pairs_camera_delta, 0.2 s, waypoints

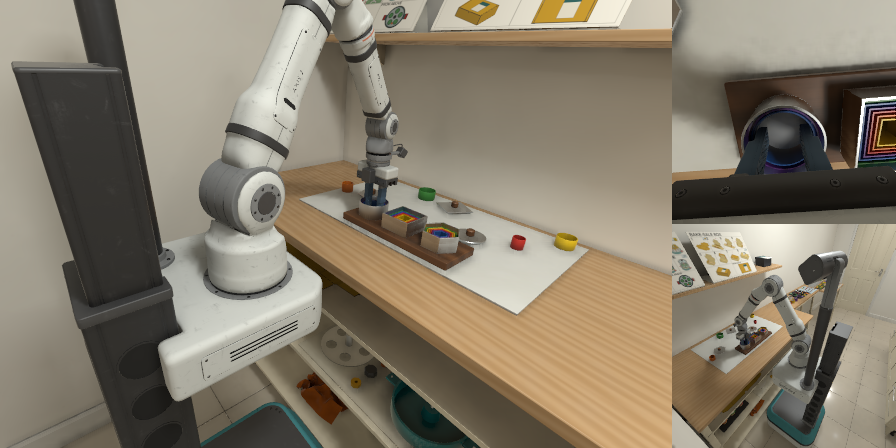R 108 -53 1001, -4 90 43, 65 35 -67, 34. Base. Camera 433, 4 -90 -43

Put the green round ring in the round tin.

position x=+0 y=-5 z=-3 grip=-15
